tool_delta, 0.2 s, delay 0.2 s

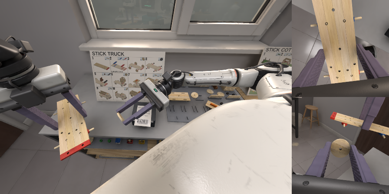R -83 317 184, -81 23 -54, -57 -11 81, 43. L -247 284 155, 0 100 0, 84 0 54, 72. Base. Head -33 49. Camera 500, 0 75 66, 100 0 0

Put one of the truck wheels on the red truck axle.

R533504558497525513490 L500500500500500500490 B500500500
